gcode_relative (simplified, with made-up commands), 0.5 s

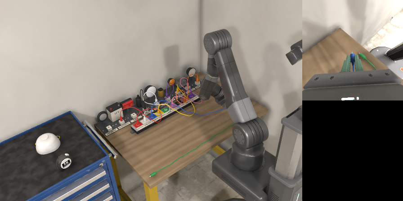R 371 -254 77, -43 -51 -74, -76 64 0, 13. Base. Camera -547 873 1205, 68 -42 -59, -58 -81 -9

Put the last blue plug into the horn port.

G91 G1 X24.4 Y64.8 Z87.2 A8.2 B-6.9 C-1.9 S0.0
